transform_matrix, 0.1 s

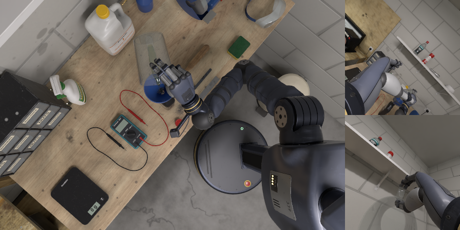R 459 -397 458, 62 -78 -9, 1 -11 99, 39, tips 15 19 124, 24 73 125, 6 74 125, -10 43 55, -22 42 51. L 359 52 690, 6 -99 -8, -100 -6 -7, 96, tips 15 12 123, 21 -106 124, 4 -106 125, -13 -107 122, -28 -104 102. Camera 436 -205 1198, -2 -7 -100, -100 8 1
right matrix: 0.785 0.011 0.619 0.459 0.616 -0.106 -0.780 -0.397 0.057 0.994 -0.090 0.458; gripper: 0.039; thumb: 0.015 0.019 0.124; index: 0.024 0.073 0.125; middle: 0.006 0.074 0.125; ring: -0.010 0.043 0.055; little: -0.022 0.042 0.051
left matrix: -0.067 -0.996 0.063 0.359 -0.086 -0.058 -0.995 0.052 0.994 -0.072 -0.082 0.690; gripper: 0.096; thumb: 0.015 0.012 0.123; index: 0.021 -0.106 0.124; middle: 0.004 -0.106 0.125; ring: -0.013 -0.107 0.122; little: -0.028 -0.104 0.102

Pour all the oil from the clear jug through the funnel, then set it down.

right matrix: 0.785 0.008 0.619 0.459 0.618 -0.088 -0.782 -0.394 0.048 0.996 -0.074 0.458; gripper: 0.025; thumb: 0.017 0.052 0.114; index: 0.022 0.057 0.121; middle: 0.006 0.058 0.119; ring: -0.011 0.044 0.055
left matrix: -0.067 -0.996 0.063 0.359 -0.086 -0.058 -0.995 0.053 0.994 -0.072 -0.082 0.690
